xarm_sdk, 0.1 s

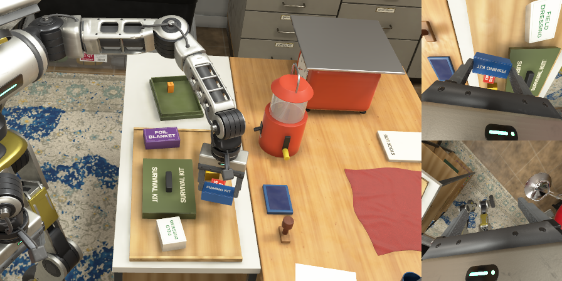R 370 -264 199, 0 0 -100, 0 -100 0, 110. L 549 231 102, 0 0 -100, -95 -32 0, 78. Base. Camera 926 -723 1162, -30 69 -66, 87 48 11
right.set_servo_cartesian([369.7, -263.9, 198.9, -180.0, 0.0, 0.0])
right.set_gripper_position(850)
left.set_servo_cartesian([548.9, 231.1, 101.6, -179.7, 0.0, -71.3])
left.set_gripper_position(602)
base.move(0.0, 0.0, 0.0)

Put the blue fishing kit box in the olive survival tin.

right.set_servo_cartesian([369.7, -263.6, 199.2, -180.0, 0.0, 0.0])
left.set_servo_cartesian([514.0, 271.4, 104.6, -180.2, 0.0, -69.3])
left.set_gripper_position(578)
base.move(-0.1, 0.0, 0.0)
